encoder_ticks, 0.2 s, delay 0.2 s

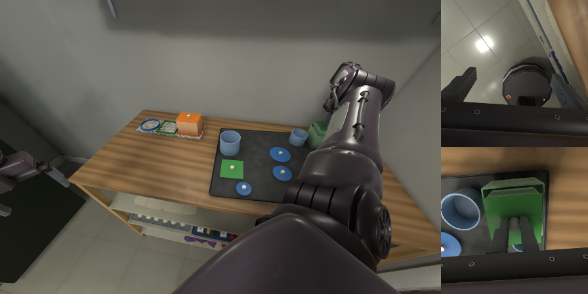R joints -39 111 -38 28 -41 74 -66, 205 -849 134, 0 0 -100, -74 -67 0, 16. L joints 126 18 -132 73 -73 41 138, 587 180 185, 0 0 -100, 0 -100 0, 110. Torso joints 699. Base. Head -42 44. Camera 116 -58 553, 53 -48 -70, -67 -74 0
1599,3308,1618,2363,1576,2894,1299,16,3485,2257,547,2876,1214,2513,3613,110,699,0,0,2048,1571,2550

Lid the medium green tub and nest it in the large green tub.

1569,3276,1669,2391,1624,2832,1341,0,3485,2258,547,2876,1215,2513,3613,110,699,0,0,2048,1573,2550
